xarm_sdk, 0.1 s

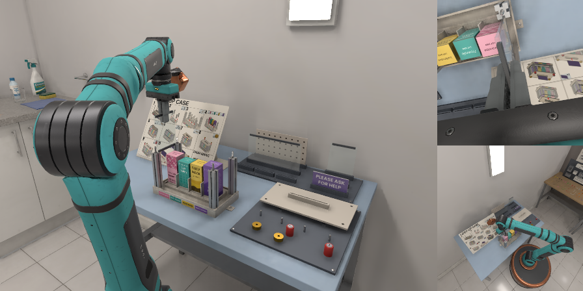R 425 140 1087, 0 0 -100, 19 98 0, 3. Base. Camera -402 -427 1377, 85 37 -37, 40 -92 -1
arm.set_servo_cartesian([425.1, 139.9, 1087.3, 180.0, 0.3, 168.9])
arm.set_gripper_position(26)
base.move(0.0, 0.0, 0.0)

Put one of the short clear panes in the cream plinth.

arm.set_servo_cartesian([425.2, 139.7, 1084.3, 180.0, 0.3, 168.9])
arm.set_gripper_position(3)
base.move(0.1, 0.1, 0.0)
